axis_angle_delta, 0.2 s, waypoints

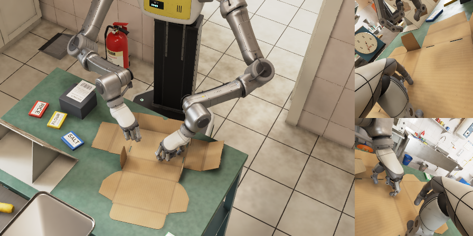R 705 47 926, 1 14 -99, 66 74 11, 22, tips 15 24 122, 17 77 123, 6 47 80, -11 43 72. L 687 194 833, 1 1 -100, -69 72 0, 39, tips 13 -13 128, 16 -89 129, 6 -47 80, -11 -43 71. Base. Camera 1778 466 2362, -64 -15 -75, -28 96 5

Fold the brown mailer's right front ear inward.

right position: -8.9 -1.5 0.0; rotation: -0.05 -0.35 -0.94 9.5; gripper: 2.2; thumb: 0.0 0.1 0.0; index: 0.0 0.0 0.0; middle: 0.0 0.0 -0.1; ring: 0.0 0.0 0.0
left position: 0.0 0.0 -2.0; rotation: -0.86 0.49 -0.18 0.5; gripper: 2.5; thumb: 0.2 -1.4 0.1; index: -0.1 -0.2 0.2; middle: 0.0 0.0 0.0; ring: 0.0 0.0 0.0
base: 0.0 0.0 0.0
